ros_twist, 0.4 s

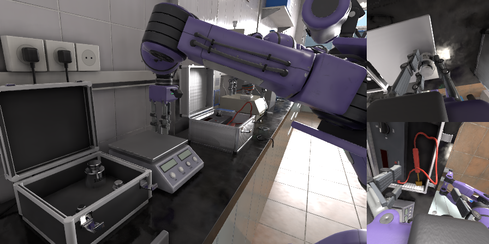R 436 -326 252, -1 0 -100, -100 0 1, 128. L 655 41 146, 0 0 -100, 0 -100 0, 34. Camera 179 680 390, 50 -83 -27, -85 -52 4

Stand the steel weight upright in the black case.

right_twist: {linear: {x: 0.000, y: 0.000, z: 0.000}, angular: {x: 0.00, y: 0.00, z: 0.00}}
right_gripper: {position: 0.128}
left_twist: {linear: {x: 0.003, y: 0.200, z: 0.065}, angular: {x: -0.01, y: 0.00, z: 0.00}}
left_gripper: {position: 0.022}
